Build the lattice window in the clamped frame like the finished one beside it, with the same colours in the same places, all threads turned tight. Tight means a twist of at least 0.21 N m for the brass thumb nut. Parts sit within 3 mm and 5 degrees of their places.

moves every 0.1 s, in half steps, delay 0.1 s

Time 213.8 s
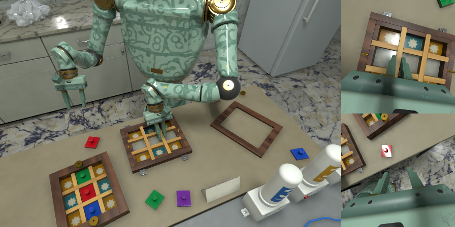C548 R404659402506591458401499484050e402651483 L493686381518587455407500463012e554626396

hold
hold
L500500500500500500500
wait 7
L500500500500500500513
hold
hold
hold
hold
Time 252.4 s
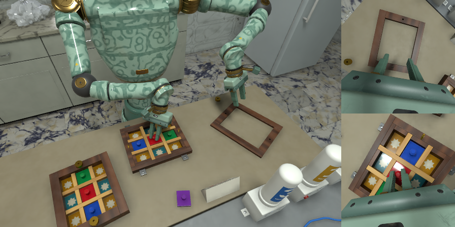C548 R485683380485592464408500539017e421628400 L577660411531591471433500426049e598591485

R498510502
R500508500
hold
hold
hold
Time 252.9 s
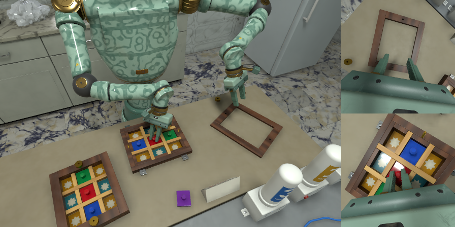C548 R485685380485592464408500539017e421628401 L577660411531591471433500426049e598591485

R500500500500500500500
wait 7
R500498500500500500510 L500502500
R500500500500500500509 L499512492
R500498500 L498526482500500498500
R498488502 L497540466498500498500
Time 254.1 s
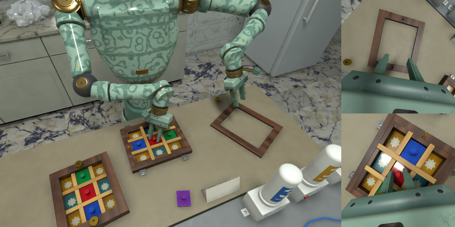C548 R485685380485592464408500539026e421628401 L577661410531591471433500426049e598592485

R498474500500500500524 L495548447496500498500
R496452500 L492540425496500496500
R490432499 L491528411495500493500
R470418495 L492532421
R447416491500502500500 L494540443496500496500
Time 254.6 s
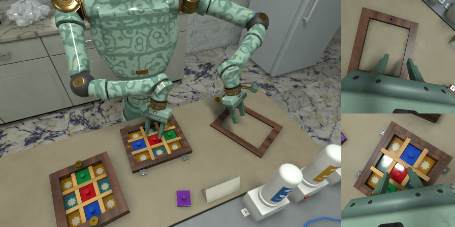C548 R484675380485592464408500539050e420625398 L576672394534589469433500425049e594601469

R423430486e426442454 L495540469
R405452482e410440461 L497530488
R393474481500500502500 L498518498
R389490481
R385498480500502502500 L500498502498500500500
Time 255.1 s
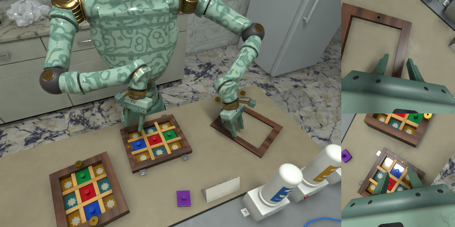C548 R463660376485592463408501539050e399613389 L575681386536588468433501425049e589607462

R386500478
R390500479498500502500e396500538
R389500481e397498546
R387500481e400488550
R393500481500500502500e412488553
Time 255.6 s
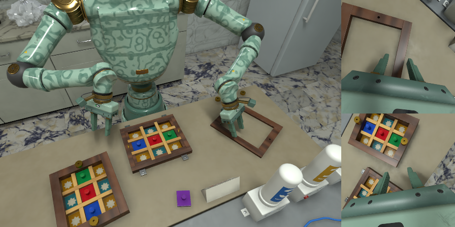C548 R433660370485591462408501539050e369612397 L575681386536587468433500425049e589607462

R407500485e426486551
R427498489498500502500e446484541
R449498491
R466500495500502502500
R484500496
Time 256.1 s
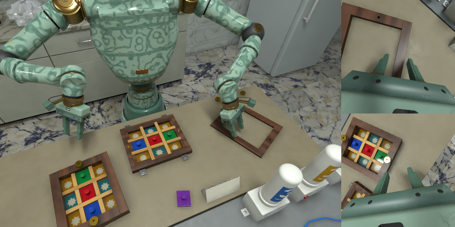C548 R411659366484591461408501539050e351608409 L575681386536587468433500425049e589607462

R496500500 L500500500
hold
hold
L499514492500502500500
L498528484
L497532486
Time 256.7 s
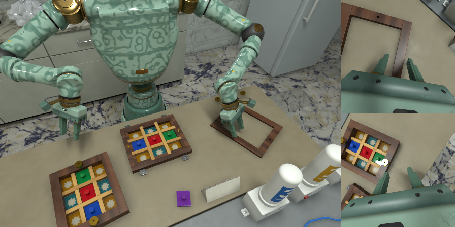C548 R409660365483591461408500540050e350608410 L575682385536587467433500426049e589608462

L499528494
L500520500
L500512500
hold
hold
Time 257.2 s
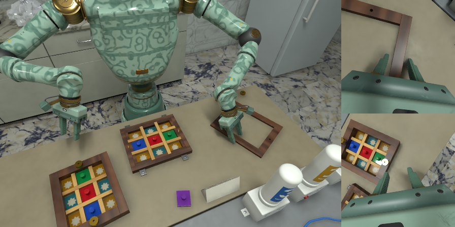C548 R409660365483591461408500540050e350608410 L575689383536587467433500426049e586611459

L500498500500500500460
L500500500500500500460
L500500500500500500460
L500500502500500500490
L500500502500500500490
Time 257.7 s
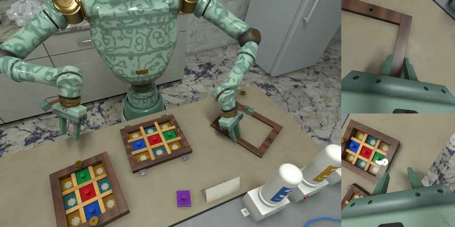C548 R409660365483591461408500540050e350608410 L575689383536587467433500426029e586611459

L500500502500500500490
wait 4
L500488500
L500472500500502500500
L496448502500504500500
L486434503500508498500
L467434505500518498500
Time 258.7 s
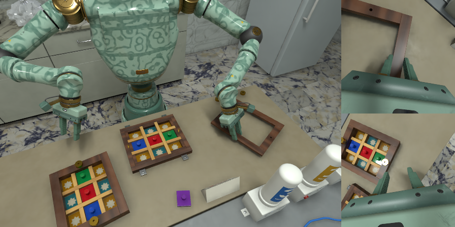C548 R409660365483591461408500540050e350608410 L574683383535588467432499427029e588609461

L449442505500530498500
L439462508502534500500
L435482507502536500500
L437494508500538500500e500496496
L437498510500538500500
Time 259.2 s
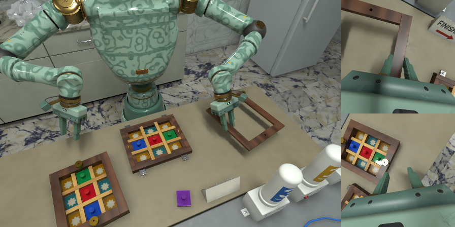C548 R409660365483591461408500540050e350608410 L561671384526587459415500447029e590604462

L437498510500536500500
L435498509500536500500
L435498511500536498500
L437498512500536498500
L437500510500536500500
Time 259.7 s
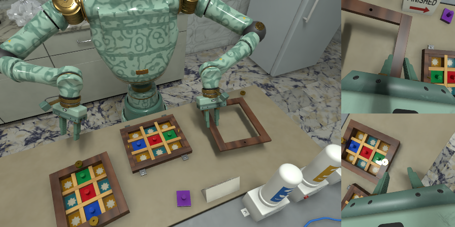C548 R409660365483591461408500540050e350608410 L544671387510587452402500480029e590605461

L437500510500536500500
L435498511500536500500
L437498512500536500500
L437498512500536500500
L434498513500536498500
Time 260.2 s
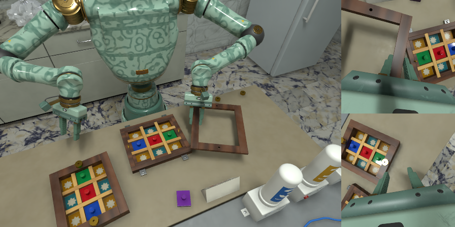C548 R409660365483591461408500540050e350608410 L526671389493587452401500514029e587607457

L436498514500536498500
L436498514500536500500
L436498514500536500500
L437498512500536500500
L438498512500536500500
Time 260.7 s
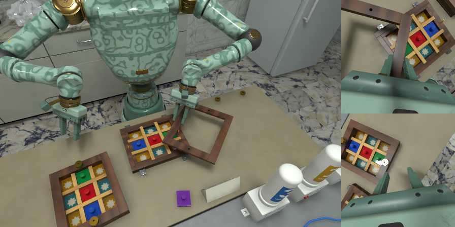C548 R409660365483591461408500540050e350608410 L508671392477588457412500548029e583608451

L438498514500536500500
L436498516498536500500
L438498514498536500500
L438500514500536498500
L440500514500536500500
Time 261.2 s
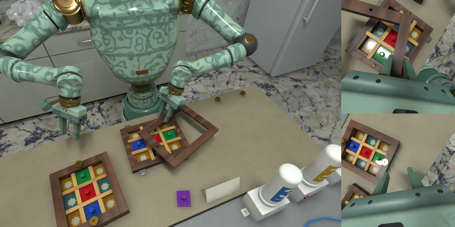C548 R409660365483591461408500540050e350608410 L491671396464587468434500575029e577609442

L444504514498532500500
L450508513498528500500
L461514510500522500500
L471518507500518500500
L485520505
